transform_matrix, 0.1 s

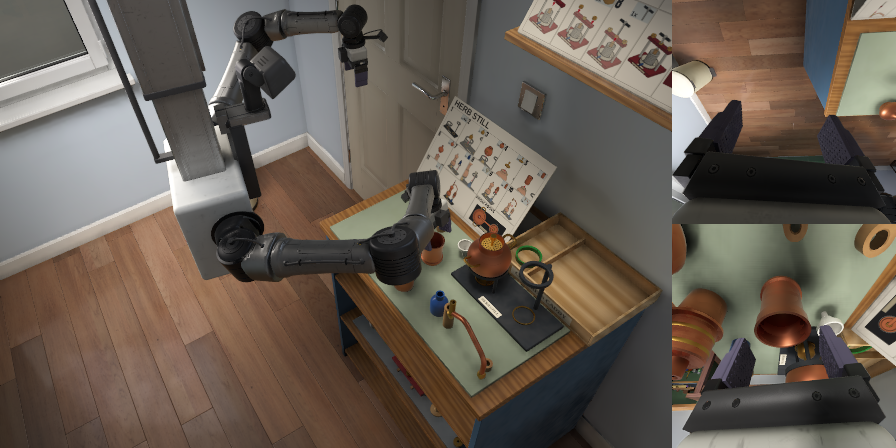R 555 -211 968, 12 -23 -97, 88 48 -1, 80. L 516 325 1190, 0 0 -100, 0 -100 0, 94. Base. Camera 78 -1116 2115, 15 67 -73, 95 -30 -8
right matrix: -0.461 0.879 0.119 0.555 0.848 0.476 -0.233 -0.211 -0.262 -0.006 -0.965 0.968; gripper: 0.080
left matrix: 1.000 0.000 0.000 0.516 0.000 -1.000 0.000 0.325 0.000 0.000 -1.000 1.190; gripper: 0.094
base: 0.000 0.000 0.000

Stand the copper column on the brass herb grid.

right matrix: -0.460 0.879 0.123 0.556 0.848 0.476 -0.231 -0.211 -0.261 -0.002 -0.965 0.956
